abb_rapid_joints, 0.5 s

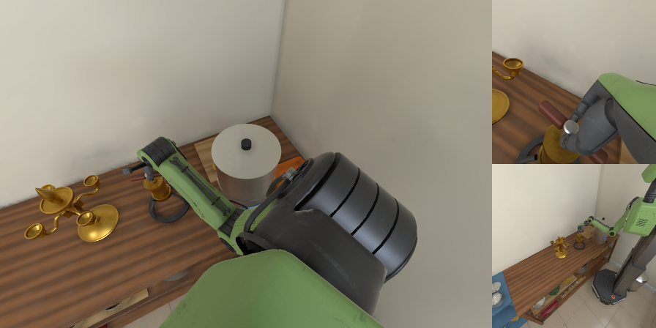R joints 17 -2 99 -77 23, 587 -127 249, 9 26 -96, 95 -31 0, 11, tips 17 27 124, 15 61 125, 6 45 62, -10 43 55. Torso joints 865. Base. Camera 95 -56 848, 35 -44 -83, -78 -63 0
MoveAbsJ [17.4,-1.7,99.0,-76.5,23.1], vmax, fine, tool0;
g_MoveTo 10.8;
Set_thumb [17.0,27.4,124.4];
Set_index [15.4,61.4,125.4];
Set_middle [6.5,45.1,62.5];
Set_ring [-10.0,43.4,55.5];
Set_torso [864.8];
Set_base [0.0,0.0,0.0];

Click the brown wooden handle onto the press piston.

MoveAbsJ [17.3,-1.6,98.9,-76.4,23.2], vmax, fine, tool0;
g_MoveTo 30.0;
Set_thumb [16.3,15.4,124.4];
Set_index [14.6,77.0,125.4];
Set_middle [6.5,44.0,69.2];
Set_ring [-9.9,41.3,63.0];
